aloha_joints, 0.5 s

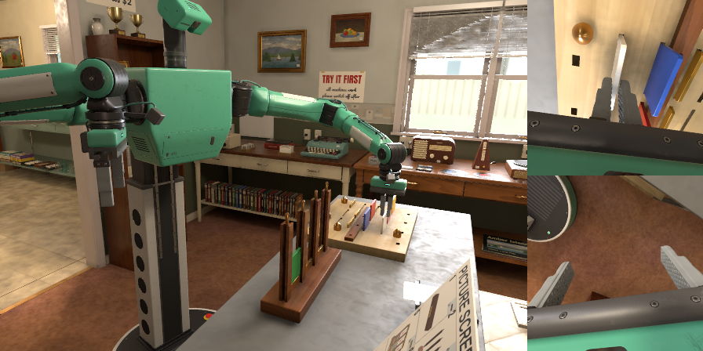R joints 102 81 -92 123 -83 97 -12, 436 -411 320, 0 0 -100, 82 -58 0, 110. L joints 74 61 -92 85 84 -74 -49, 608 452 91, 0 -1 -100, -96 -28 0, 10. Torso joints 723. Base. Camera 1106 -704 527, -66 71 -25, 73 68 1
[1.295, 1.059, -1.597, 1.486, 1.463, -1.289, -0.848, 0.09, 1.782, 1.421, -1.600, 2.152, -1.448, 1.701, -0.216, 1.00, 0.723, 0.000, 0.000, 0.000]

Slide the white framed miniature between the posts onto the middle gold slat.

[1.313, 1.067, -1.587, 1.504, 1.467, -1.316, -0.841, 0.00, 1.782, 1.421, -1.600, 2.152, -1.448, 1.701, -0.216, 1.00, 0.723, 0.000, 0.000, 0.000]
